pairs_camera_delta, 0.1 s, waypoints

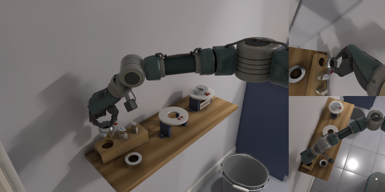R -130 87 737, 2 67 74, -99 14 -10, 17, tips 15 25 124, 15 68 125, 6 45 63, -10 42 56, -22 42 51. Camera 573, -7 -86 -50

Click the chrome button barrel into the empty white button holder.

position x=+89 y=-39 z=+31 rotation rx=+2.2 ry=+26.4 rz=+15.0 grip=-15 thumb thumb_x=+1 thumb_y=+11 thumb_z=-2 index index_x=+2 index_y=-12 index_z=-3 middle middle_x=+0 middle_y=+0 middle_z=+0 ring ring_x=-1 ring_y=+1 ring_z=-1 little little_x=+0 little_y=+0 little_z=+0
